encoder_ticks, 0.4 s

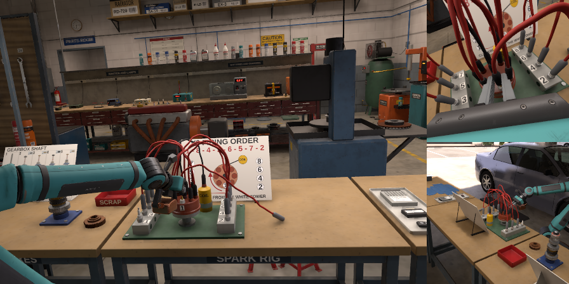R joints 23 -36 138 41 31 129, 462 -89 165, 83 1 -56, 2 -100 0, 16. Base. Camera -539 -661 598, 90 38 -22, 37 -92 -7
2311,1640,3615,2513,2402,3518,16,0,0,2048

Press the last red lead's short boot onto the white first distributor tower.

2310,1646,3639,2538,2383,3487,0,0,0,2048
